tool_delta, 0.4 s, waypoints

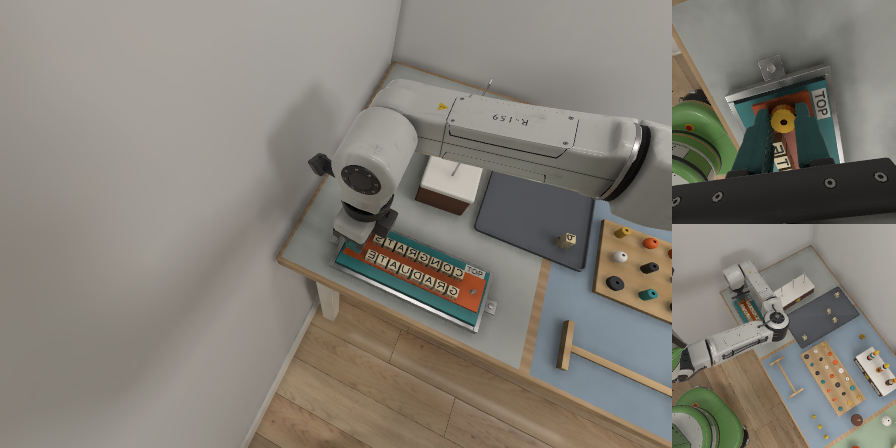R 41 502 216, 0 100 0, 53 0 85, 24. Base. Head 11 64. Camera 1350, 0 90 43, 100 0 0

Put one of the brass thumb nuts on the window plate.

R500500502500500500515 B500500500 E501500
